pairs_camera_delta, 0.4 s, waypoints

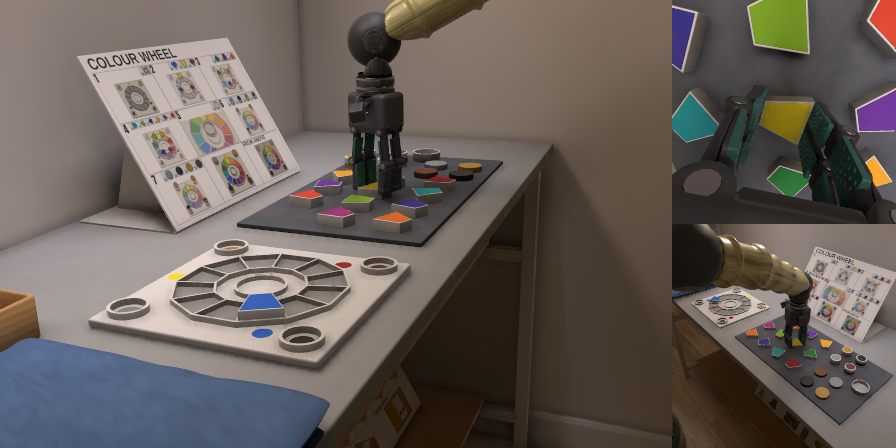R 70 -75 1252, 4 96 29, -72 -18 67, 43. Camera 343, -3 -95 -30

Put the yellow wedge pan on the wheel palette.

position x=-19 y=-31 z=-39 rotation rx=+0.4 ry=-1.0 rz=-0.1 grip=-10
